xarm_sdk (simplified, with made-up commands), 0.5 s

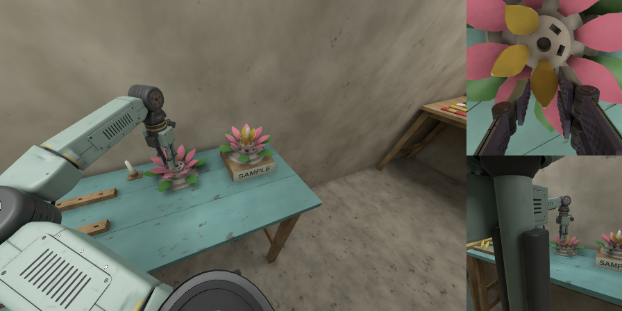R 728 118 935, -3 1 -100, -51 -86 1, 27. Base. Camera 238 -20 1349, 74 -18 -65, -24 -97 0
arm.set_servo_cartesian([728.1, 118.3, 935.2, 179.7, 2.1, -30.5])
arm.set_gripper_position(194)
base.move(0.0, 0.0, 0.0)

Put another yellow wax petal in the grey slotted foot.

arm.set_servo_cartesian([728.2, 118.3, 929.7, 179.7, 2.1, -31.0])
arm.set_gripper_position(216)
base.move(0.0, 0.1, 0.0)
